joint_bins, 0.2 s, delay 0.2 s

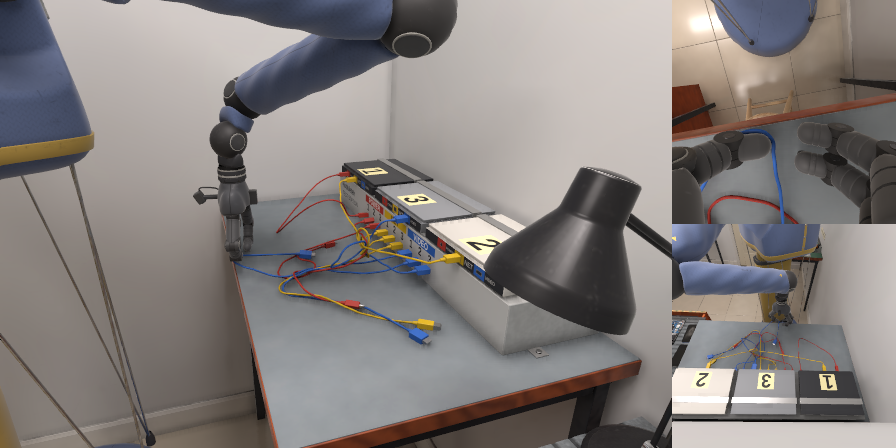R joints 78 45 -117 136 -70 -31 130, 408 -211 21, 0 0 -100, 68 74 1, 23, tips 0 -24 159, 15 21 160, -15 21 160. Torso joints 858. Camera -112 -1038 464, 66 66 -36, 70 -71 -1

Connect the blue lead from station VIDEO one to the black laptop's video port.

128 128 128 128 128 128 128 62 128 128 128 128 128 128 128 128 128 128
